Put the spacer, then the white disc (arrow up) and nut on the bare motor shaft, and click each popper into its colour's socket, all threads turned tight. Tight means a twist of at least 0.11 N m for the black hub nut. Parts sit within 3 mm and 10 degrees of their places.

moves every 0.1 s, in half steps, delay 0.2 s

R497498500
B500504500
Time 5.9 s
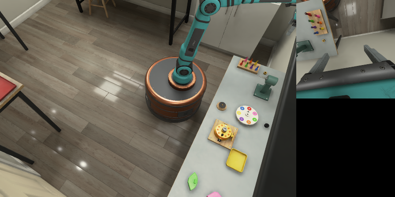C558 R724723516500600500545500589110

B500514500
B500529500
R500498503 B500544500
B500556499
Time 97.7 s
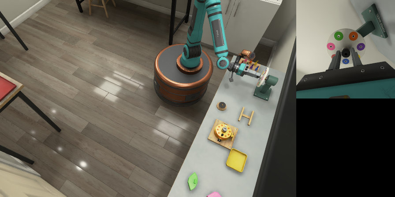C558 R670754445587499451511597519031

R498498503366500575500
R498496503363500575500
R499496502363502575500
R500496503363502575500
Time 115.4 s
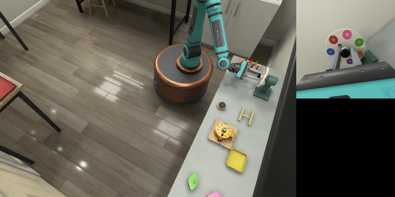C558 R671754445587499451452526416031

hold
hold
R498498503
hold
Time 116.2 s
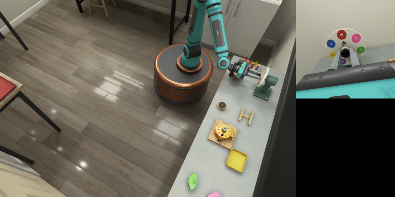C558 R671755445587500451452516414024

R499496502633500427495
R499496502635500424500
R499496502635500424500
R500496500635500424500
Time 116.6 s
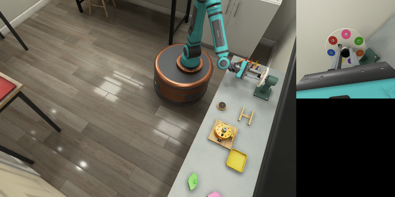C558 R671754445587500451468576443024

R500496500620500432500
R500496500594500447500
R500496500568500462500
R499496502552500470500
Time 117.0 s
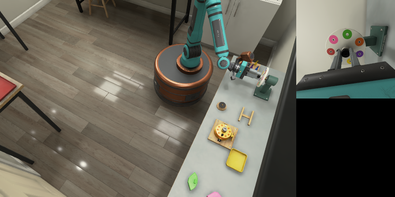C558 R671754445587500451505599509024

R499498502547500473500
R499498502546500475500
R499498502556500468500
R500498500582500455500
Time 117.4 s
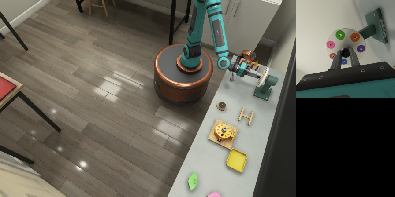C558 R671754445587500451520592534024

R500498500607500440500
R500498500625500430500
R499498502619500434500
R499496502465500518500
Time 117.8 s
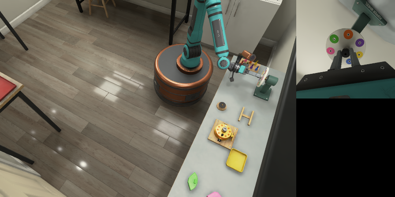C558 R671754445587500451540559570025

hold
R499496502405500552500
hold
hold
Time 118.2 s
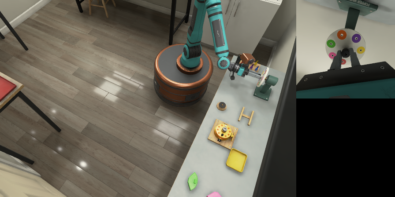C558 R671754445587500451537566565024

hold
R499496502500500500490
R499496502509500495500
R499496502520500488500
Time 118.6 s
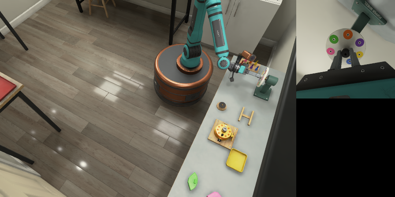C558 R671754445587500451534572560024

R499496502528500484500
R499496502532500482500
R499496502533500481500
R499496502532500482500
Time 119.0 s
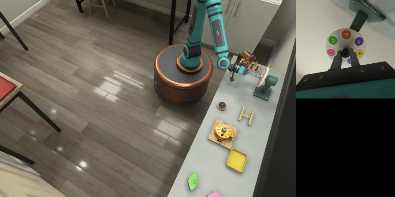C558 R671754445587500451540560569024

R498496503524500486500
hold
hold
hold
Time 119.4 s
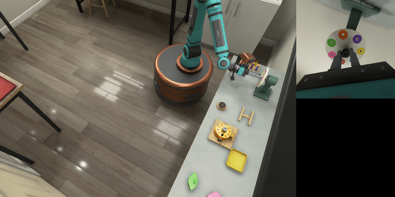C558 R671754445587500451543549576024

hold
R499496502501500498514
hold
hold
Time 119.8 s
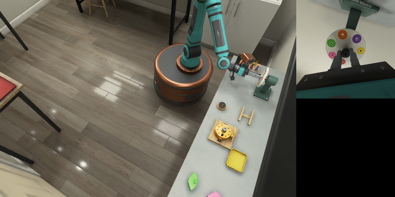C558 R671754445587500451543548576038

R500498503
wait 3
R492498507
R487498510
R475496518500504500500
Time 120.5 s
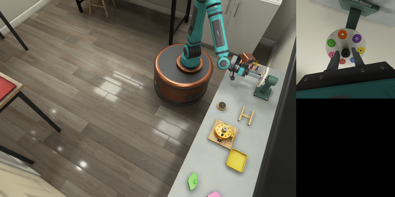C558 R671754445587500451543548576038

R468494528498508499500
R464490538498520499500
R466488549498532496500
R474488558502546497500
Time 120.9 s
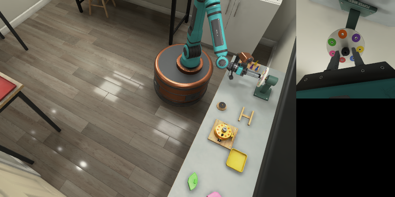C558 R667754448585499448546548575038

R479492568508554496500
R487500574518554499500
R492510578529548502500
R501516585539536506486
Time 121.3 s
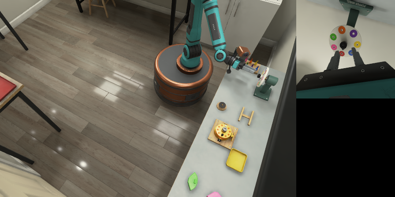C558 R664753457569499428565545561038

R514524595548522510500
R525526610556508514500
R536528618559494519500
R539530621560484525500
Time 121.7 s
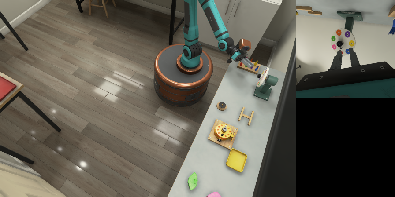C558 R665755469556515419573536558024

R539532618560478527500
R536534608561476526500
R538536597561476520500
R539536582555478511500
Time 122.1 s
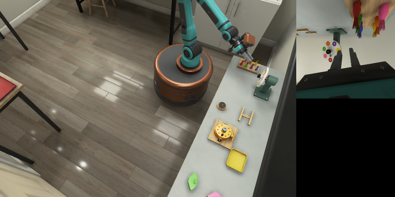C558 R670760486557546432565524572024

R535534561545482505500
R530530539533488501500
R521524519521494499500
R512518507
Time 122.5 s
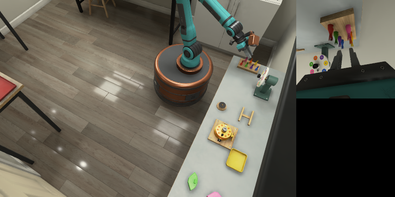C558 R676766499560566455555506583024

hold
hold
hold
hold
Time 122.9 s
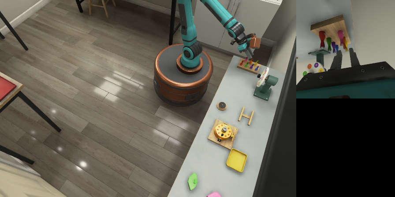C558 R679769501561569461554500584024

hold
hold
hold
R498498499
R497498498
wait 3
R501506498
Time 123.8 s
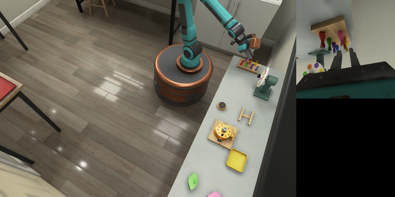C558 R679769500561569461554500584024

R505516497500498500500
R512532492
R517544488
R518548487
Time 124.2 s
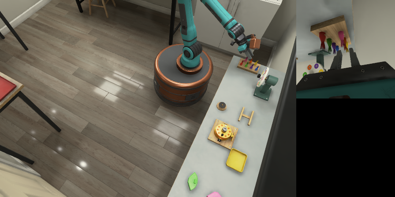C558 R680772500561569461553500585024

R517546488
R512536492
R507522495
R501510498
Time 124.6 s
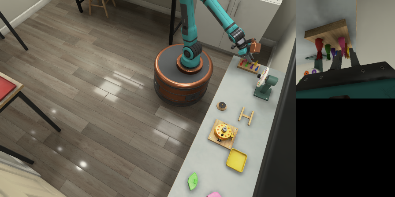C558 R682779498562569461553500585024

hold
hold
R499498502500500500476
hold
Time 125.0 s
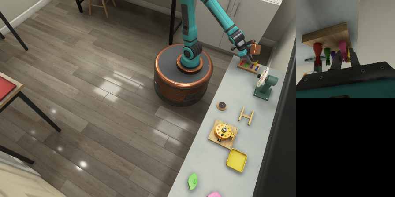C558 R683780497562569461553500585024

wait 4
R499496502
R500492500
R498484499
R498474499501502498500
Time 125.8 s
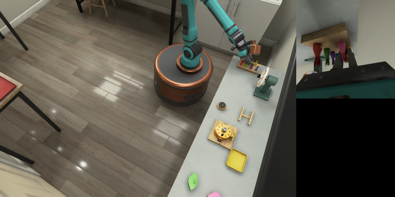C558 R683780497561569462553500585015

R494462495505510494500
R490448490511520486500
R480438477524540473500
R472430462536558462500
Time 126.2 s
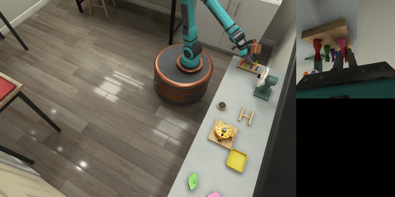C558 R682776497562569461555498583015

R460432448548578449500
R451440433558590444500
R446454424564598439500
R442464415567600436500
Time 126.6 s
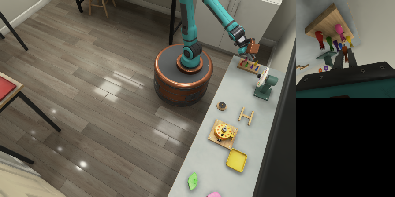C558 R678766491562564455574470560015

R440476411568600434500
R438484407568600431500
R441492404569600430500
R446498401569600430500
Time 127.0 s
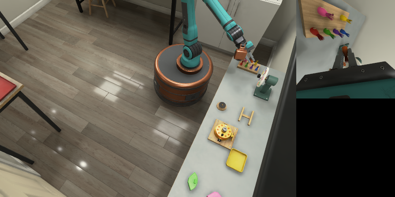C558 R668761477557561444570429493015

R453506399569600427500
R460512396569598427500
R473518399566594427500
R486524402562588429500
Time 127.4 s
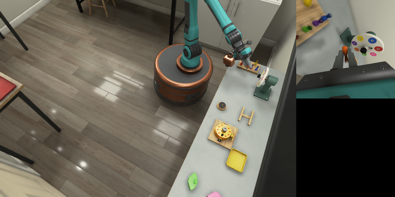C558 R661761461549562439520423439015

R505526414554576438500
R516526428546560449500
R526520449532540467500
R526514464519524479500
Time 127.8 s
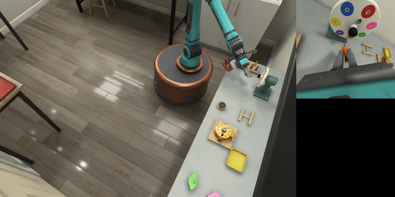C558 R660765447544565438465449422015

R522506479
R516502490504504495500
hold
hold
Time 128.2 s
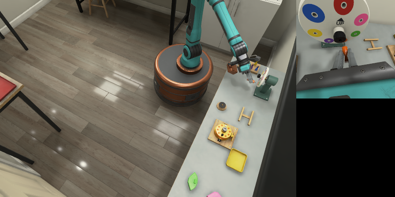C558 R664767442544566439453459422015

R500496500
hold
hold
R502496501
R503496500500498500500
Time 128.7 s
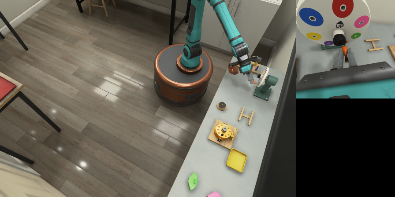C558 R664767442544566439453459422015

R507496498500496500500
R511496496500494500500
R513496493
R516496492
